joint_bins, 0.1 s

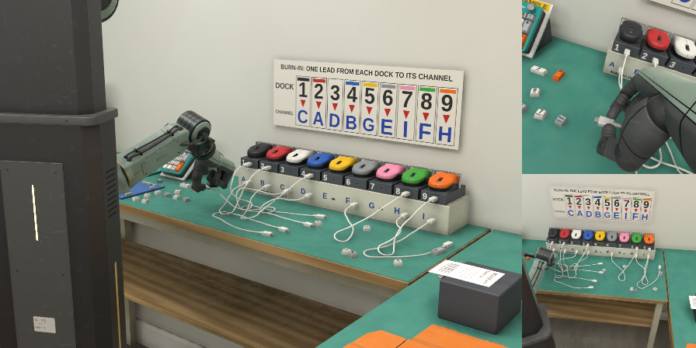R joints 37 -13 125 20 -74 4, 460 -145 48, 20 30 -93, 84 -54 1, 0, tips 23 42 128, 25 69 130, 8 54 75, -14 52 67. Torso joints 635. Base. Camera -1298 -672 552, 95 20 -24, 21 -98 0

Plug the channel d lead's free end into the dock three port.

125 129 130 115 129 145 0 128 129 128 128 128 128 128 128 128 128 128 128 128 128 128 128
